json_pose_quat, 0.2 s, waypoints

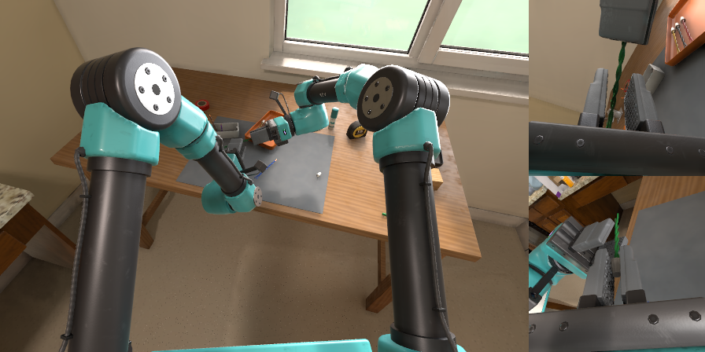R 680 -7 154, -17 96 -23, 90 6 -43, 11. L 657 48 140, 97 -23 9, 4 -22 -97, 21. Camera 48 -4 696, 66 -3 -75, -5 -100 0
{"right": {"position": [0.680, -0.007, 0.154], "rotation": [0.554, -0.625, -0.473, -0.281], "gripper": 0.011}, "left": {"position": [0.657, 0.048, 0.140], "rotation": [0.396, -0.469, 0.483, -0.625], "gripper": 0.021}}

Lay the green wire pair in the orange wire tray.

{"right": {"rotation": [0.479, -0.505, -0.600, -0.394], "gripper": 0.000}, "left": {"position": [0.656, 0.052, 0.141], "rotation": [0.360, -0.490, 0.504, -0.614]}}
